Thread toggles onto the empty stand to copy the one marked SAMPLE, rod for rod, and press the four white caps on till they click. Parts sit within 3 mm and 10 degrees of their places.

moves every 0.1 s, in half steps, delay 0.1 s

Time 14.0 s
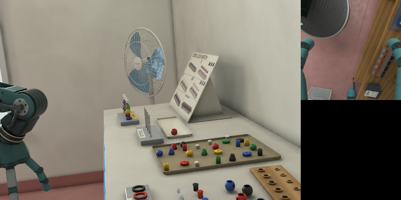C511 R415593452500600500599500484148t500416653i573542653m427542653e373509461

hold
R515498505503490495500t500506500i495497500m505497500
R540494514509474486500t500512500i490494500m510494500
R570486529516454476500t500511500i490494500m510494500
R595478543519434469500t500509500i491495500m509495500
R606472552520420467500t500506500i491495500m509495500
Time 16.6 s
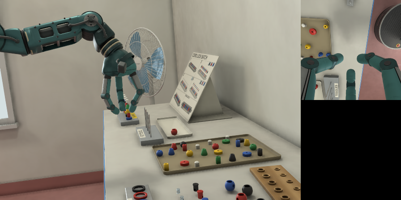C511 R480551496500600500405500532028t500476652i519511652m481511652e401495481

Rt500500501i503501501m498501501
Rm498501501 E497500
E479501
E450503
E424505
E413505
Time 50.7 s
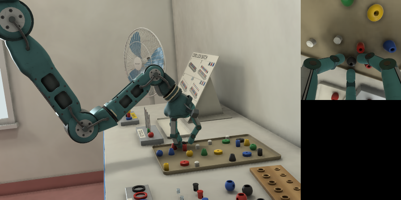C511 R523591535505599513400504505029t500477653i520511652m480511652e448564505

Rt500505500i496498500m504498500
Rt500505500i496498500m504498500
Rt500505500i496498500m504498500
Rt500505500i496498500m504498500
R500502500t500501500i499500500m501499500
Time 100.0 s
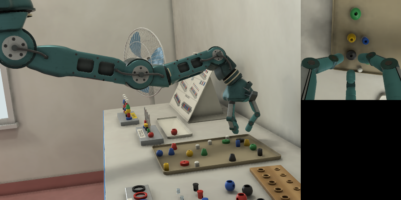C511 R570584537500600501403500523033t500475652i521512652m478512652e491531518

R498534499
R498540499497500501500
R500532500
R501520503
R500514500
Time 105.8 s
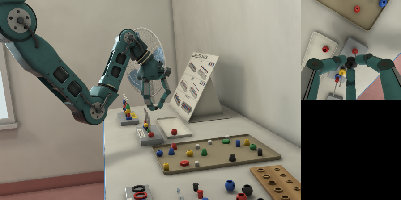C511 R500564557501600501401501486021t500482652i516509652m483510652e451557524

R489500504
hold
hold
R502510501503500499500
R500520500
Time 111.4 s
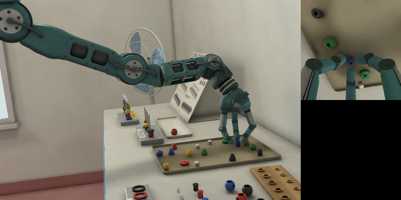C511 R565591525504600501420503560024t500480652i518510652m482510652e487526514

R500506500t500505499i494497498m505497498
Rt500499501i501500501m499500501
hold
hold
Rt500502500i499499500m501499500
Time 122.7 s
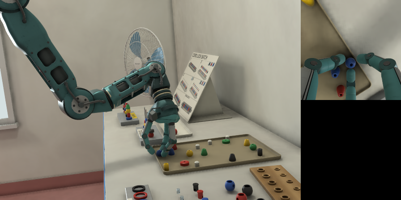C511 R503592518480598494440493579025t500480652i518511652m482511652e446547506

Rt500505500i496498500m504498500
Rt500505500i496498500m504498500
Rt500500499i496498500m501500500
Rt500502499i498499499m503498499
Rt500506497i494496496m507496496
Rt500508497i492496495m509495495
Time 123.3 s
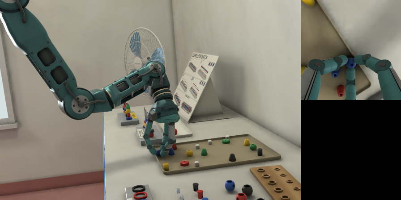C511 R503592518480598494440493579018t500483652i514508653m484509653e446547506

hold
R500494500
R500480500i493496497m507496497
R498462504500496500500
R496446512500488500500
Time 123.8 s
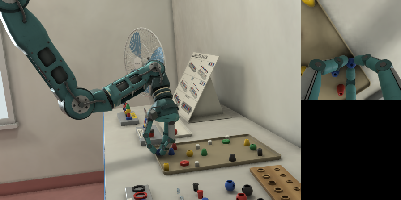C511 R503590518480598494440493579015t500485652i514508652m485509652e446547506

R495442524501480498500
R495446538502470496500
R493452546501464498500
R490456551501462498500
R491460554503464499500
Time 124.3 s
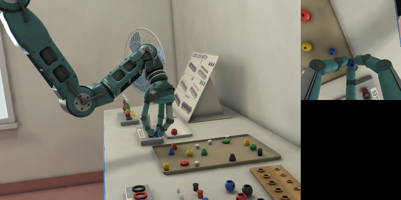C511 R502577525484598491425494566016t500485652i514508652m485509652e447546510

R491460554503462499500
R491460554501462498500
R490464555501462498500
R491470558500462500500
R490476560500462500500
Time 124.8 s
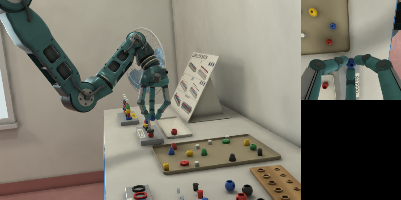C511 R500567539489599487407495537016t500485652i514508652m485509652e446544517

R489482564500464500500
R489490564500464500500
R489496564499462502500
R488500565499462502500
R489502564499464502500
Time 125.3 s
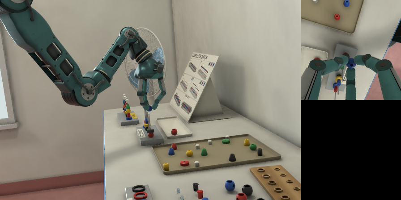C511 R497563554494598483400494505016t500485652i514508652m485509652e446541524

R489502562500466500500
R492500552500472500500
R492500538500480500500
R496500522500488500500
R499500511500494500500
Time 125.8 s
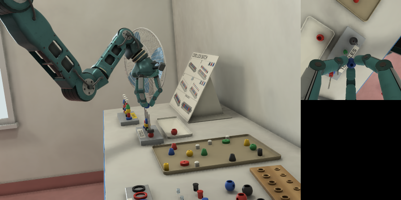C511 R495563568498598480403493478016t500485652i514508652m485509652e444538530

hold
hold
Rm508495496
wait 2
R499504497498500495500
R499508497499500488500
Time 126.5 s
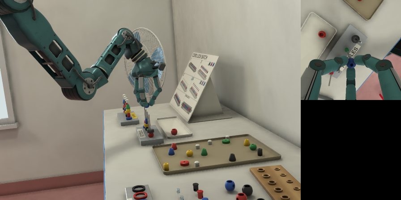C511 R495563570498598480403493475016t500485652i514508652m485509652e444538531

R498512499
R500514500
R500516500
R500518500
R500520500
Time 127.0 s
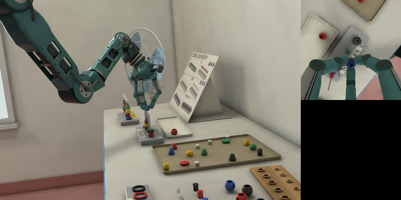C511 R495566569503598480403498475016t500485652i514508652m485509652e442540529

R498524499
R500536500
R500550500
R500554500
R500550500
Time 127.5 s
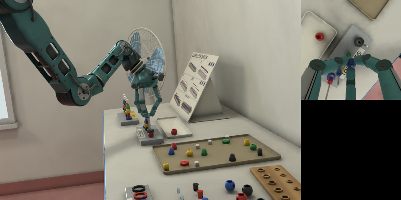C511 R495574570503598480403498475016t500485652i514508652m485509652e440542527

R500536500
R498522499
R500510500
hold
hold
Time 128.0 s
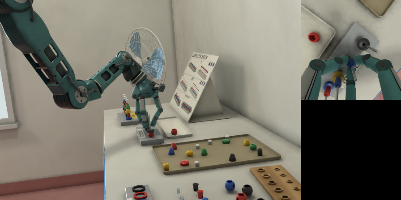C511 R495583570503598480403498475016t500485652i514508652m485509652e439543525

hold
R500494500t500503499i496498498m504497498
R500488500t500500499i499500500m501500500
R500474500t500499500i501501500m499500500
R500458500t500499500i502501500m498501500
R500440500t500498500i502501500
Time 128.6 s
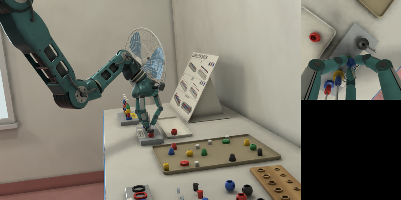C511 R495580570503598480403498475018t500484652i515509653m484509653e439543525

R500432500t500495500i504502500m496502500
R500440500t500494500i504502500
R502454496
R510474480500504500500
R521488461501510498500
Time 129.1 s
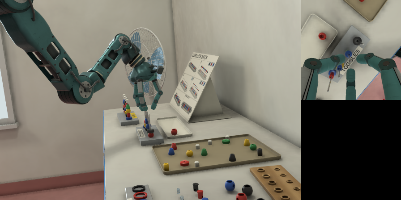C511 R495566569504598480403498475028t500478652i519511652m481511652e442540529

R532498440504516497500
R540498424506522496500
R545502413508524497500
R546508411510526498500
R546520411510526498500
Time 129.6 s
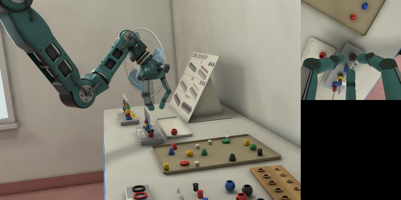C511 R503564554503599484401501490029t500477652i520511652m480511652e445543521

R545528415508524497500
R544536417507524499500
R543540419509524500500
R543542419509524500500
R542542420508522497500
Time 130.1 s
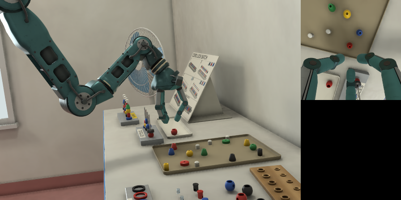C511 R514572532501600492401502512029t500477652i520511652m480511652e447546509

R541544422507522499500
R538542427507520499500
R530536444507516499500
R520528461504510500500
R510516480500506500500
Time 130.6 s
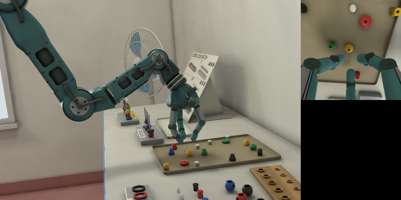C511 R524583514500600499405500530029t500477652i520511652m480511652e448547501

R504504493
hold
hold
R499516502
R501532503
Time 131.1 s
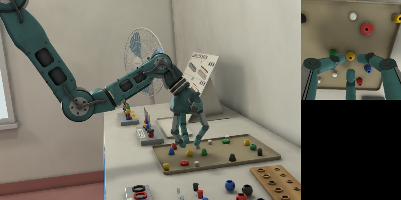C511 R525585511500600499405500532029t500477652i520511652m480511652e448547500

R501538503
R500530500
R498522499
R500514500
hold
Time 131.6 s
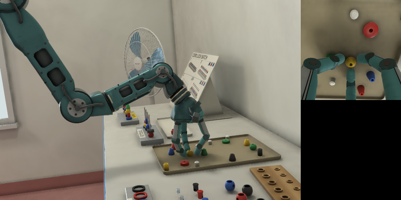C511 R525592512500600499405500532029t500477652i520511652m480511652e447548499

hold
hold
Rt500505500i496498500m504497500
hold
Rt500505500i496497500m504497500
Rt500505500i495497500m505497500
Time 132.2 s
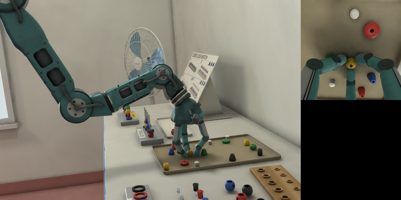C511 R526593512500600499405500532021t500481652i517510653m484510653e447548500

Rt500505500m505497500
Rt500501499i498499499m502499499
Rt500504497i494496496m506497496
Rt500508496i490494494m510494494
R500494500t500509496i489493494m511494494
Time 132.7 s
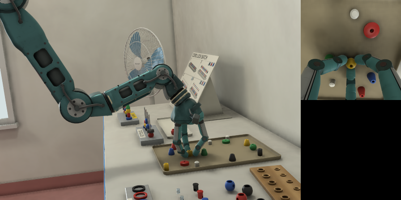C511 R526593512500600499405500532017t500483652i515509652m486508652e447548500

R498482499
R497464505
R496446513500498500500
R487438536500494500500
R474440561500488500500
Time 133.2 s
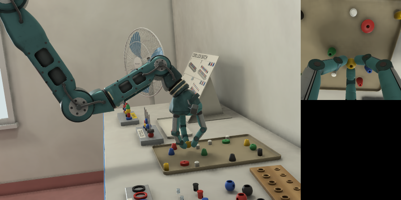C511 R525584514500600499405500532016t500484652i515508652m486508652e448547500

R465448579500484500500
R464454587502482501500
R463456589501482503500
R463456589499482502500
R463458589500482500500
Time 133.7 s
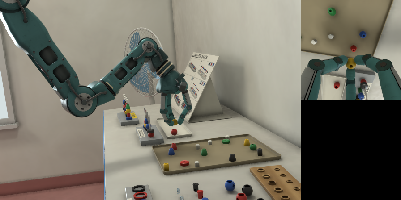C511 R516572534500600499402500518016t500484652i515508652m486508652e448546508

R463462589502482501500
R462470590502482501500
R462480590499482502500
R460490594500482500500
R459496596502482501500
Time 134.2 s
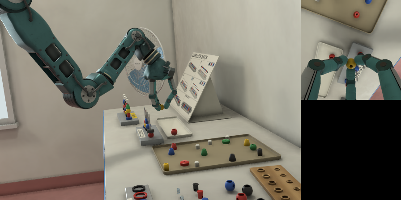C511 R506564557500600499400500502016t500484652i515508652m486508652e448542519

R458500598502482501500
R459502596502482501500
R461502592500484500500
R462500586500486500500
R468500573502488501500
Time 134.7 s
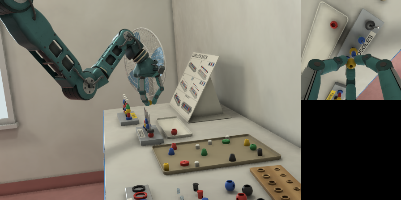C511 R496564582500600499401500486016t500484652i515508652m486508652e445538531

R477500556502492501500
R485500535502494501500
hold
R498500504
hold
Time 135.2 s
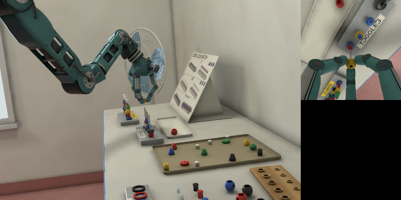C511 R491564592500600500402500480016t500484652i515508652m486508652e443534538

hold
R501510498499502497500
R503520499
R500522500
R500518500
R500518500
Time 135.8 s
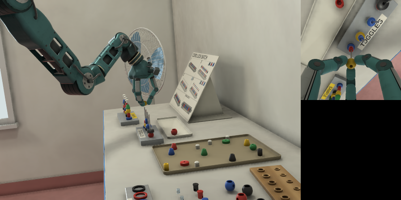C511 R491567592501600499402501481016t500484652i515508652m486508652e442535537

R500522500
R500532500
R500542500
R500544500
R501540498
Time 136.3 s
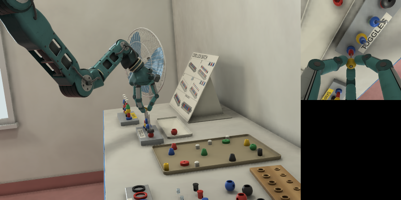C511 R491574592501600499402501481016t500484652i515508652m486508652e441536535

R501530498
R500520500
hold
R500502500
hold
